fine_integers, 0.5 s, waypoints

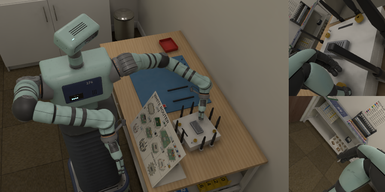R 476 42 349, 0 0 -100, 100 0 0, 81, tips 13 -10 103, 18 89 104, 3 90 105. L 210 645 65, 5 9 -99, -86 50 0, 33, tips 12 -14 105, 18 -60 105, 4 -60 105. Base. Camera 1042 -99 1405, -61 27 -74, 38 92 2
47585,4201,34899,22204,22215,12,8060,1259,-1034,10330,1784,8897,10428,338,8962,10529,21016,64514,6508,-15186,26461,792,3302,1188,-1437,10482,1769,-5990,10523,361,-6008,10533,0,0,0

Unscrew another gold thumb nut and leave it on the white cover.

47686,4178,34865,22206,22217,17,8060,1258,-1031,10331,1784,8896,10429,337,8960,10529,20406,66036,6572,-10976,28399,506,2888,1297,-1886,10409,1756,-5974,10510,359,-5953,10540,1,-4,-1
